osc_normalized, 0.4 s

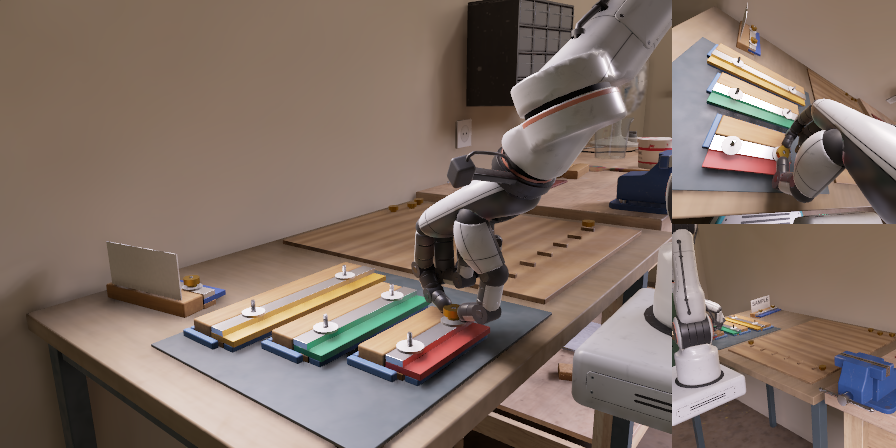R 301 290 36, 0 0 -100, 94 -35 0, 7, tips 22 45 155, 26 84 157, 9 63 99, -14 59 88, -30 57 79. Camera -38 858 317, 67 -71 -24, -73 -68 -4

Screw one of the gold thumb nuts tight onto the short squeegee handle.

[0.000, 0.000, 0.000, 0.000, 0.000, 0.000, 0.79, -0.035, -0.077, 0.016, 0.004, 0.079, 0.016, 0.000, 0.000, 0.000, 0.000, 0.000, 0.000, 0.000, 0.000, 0.000]
